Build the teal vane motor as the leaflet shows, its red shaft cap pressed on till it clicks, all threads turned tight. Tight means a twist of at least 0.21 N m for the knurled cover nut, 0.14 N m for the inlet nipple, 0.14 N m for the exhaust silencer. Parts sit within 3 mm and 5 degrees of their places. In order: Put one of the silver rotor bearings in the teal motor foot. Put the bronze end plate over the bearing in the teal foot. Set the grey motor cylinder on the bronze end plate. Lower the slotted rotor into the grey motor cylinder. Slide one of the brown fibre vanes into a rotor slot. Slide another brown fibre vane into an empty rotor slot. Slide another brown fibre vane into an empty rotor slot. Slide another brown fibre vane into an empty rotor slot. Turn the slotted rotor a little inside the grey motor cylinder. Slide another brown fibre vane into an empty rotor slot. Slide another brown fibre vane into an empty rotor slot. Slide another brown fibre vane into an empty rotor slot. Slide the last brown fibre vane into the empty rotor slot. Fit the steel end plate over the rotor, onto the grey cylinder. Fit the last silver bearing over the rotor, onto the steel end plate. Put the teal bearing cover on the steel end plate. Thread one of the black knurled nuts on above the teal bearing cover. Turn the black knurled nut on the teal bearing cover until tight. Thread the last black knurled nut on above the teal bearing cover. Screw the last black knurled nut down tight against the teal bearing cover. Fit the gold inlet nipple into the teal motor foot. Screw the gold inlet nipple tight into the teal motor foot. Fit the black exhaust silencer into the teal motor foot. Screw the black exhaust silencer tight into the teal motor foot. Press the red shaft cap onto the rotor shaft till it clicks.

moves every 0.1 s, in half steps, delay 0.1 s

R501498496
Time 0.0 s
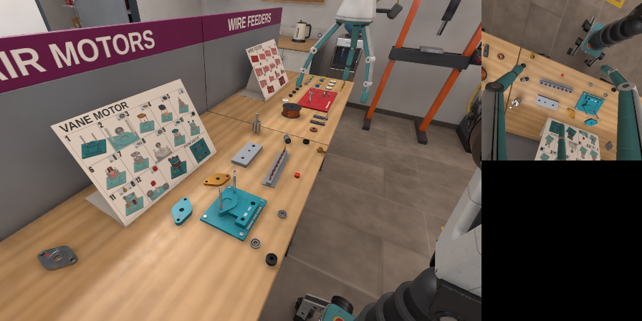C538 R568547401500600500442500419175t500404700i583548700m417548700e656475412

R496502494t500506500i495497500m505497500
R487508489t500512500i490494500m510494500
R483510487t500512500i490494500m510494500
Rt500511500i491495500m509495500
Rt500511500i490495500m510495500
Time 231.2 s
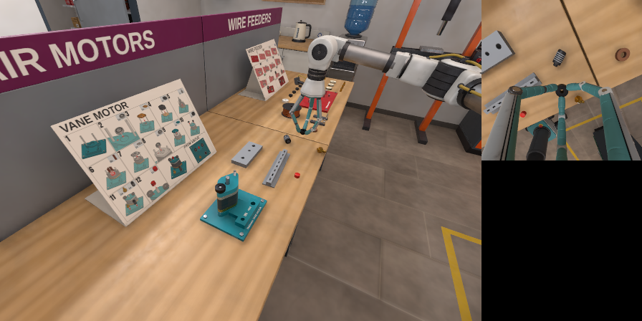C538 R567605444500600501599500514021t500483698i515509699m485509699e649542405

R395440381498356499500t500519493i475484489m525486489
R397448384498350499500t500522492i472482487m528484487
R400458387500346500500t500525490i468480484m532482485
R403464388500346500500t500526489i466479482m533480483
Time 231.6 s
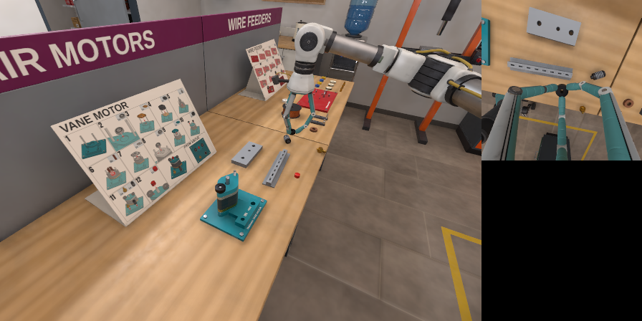C538 R550596426500600500561500579021t500484698i515508699m485509699e637540406

R405466389500346500500
R403470388498346499500t500526489i464479481m534478482e406486488
R398472384498346499500t500527489i463478481m535478481
R394476380498348499500
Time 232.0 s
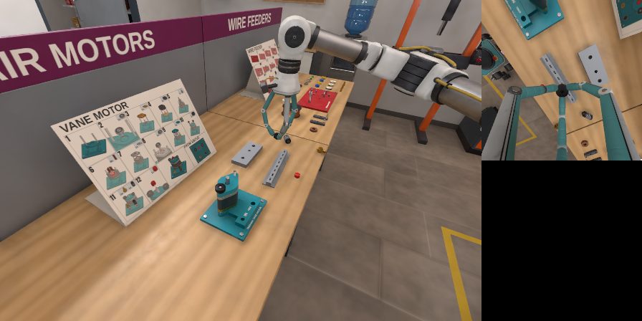C538 R535592409500600501482500598021t500485697i515509698m485509699e623539405

R389480374497354501500m536478481
R388484372499362502500
R388490372499378502500
R394498378499394502500
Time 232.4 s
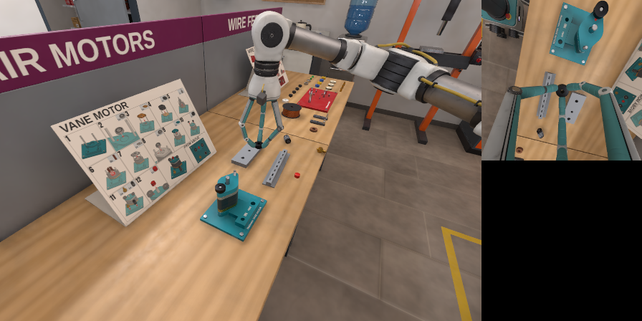C538 R517589389500600500418500557021t500485697i515509698m486509699e606536400

R409506395500416500500
R431514418500438500500t500520493i471482486m527482487
R458522448499462502500t500518494i474484488m525483489
R480526473
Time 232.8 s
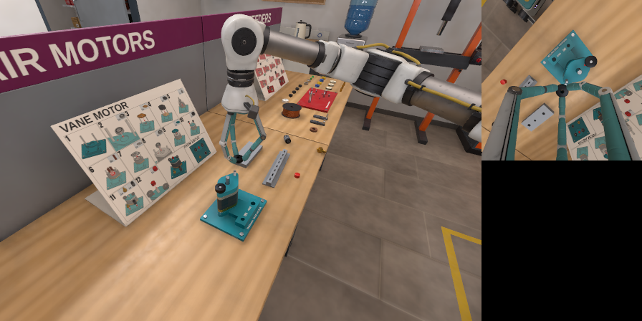C538 R503590374501600500401501514021t500484697i515509698m485509699e589536393

R495520490
R501512496
hold
R501498496502500501500
